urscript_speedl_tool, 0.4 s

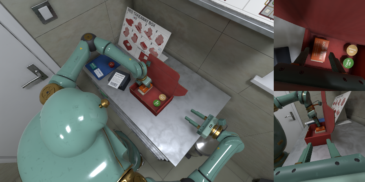R 262 688 202, -69 21 69, 70 -1 71, 45. L 24 736 436, 18 97 19, 70 1 -71, 62. Base. Camera 1670, -4 89 46, 100 4 0

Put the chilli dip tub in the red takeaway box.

speedl(in_tool([0.000, 0.000, 0.000, 0.00, 0.00, 0.00]), a=5) # right
rq_move(151) # right
speedl(in_tool([-0.002, -0.210, -0.065, -0.01, -0.01, 0.00]), a=5) # left
rq_move(111) # left
set_base([0.000, 0.000, 0.000])
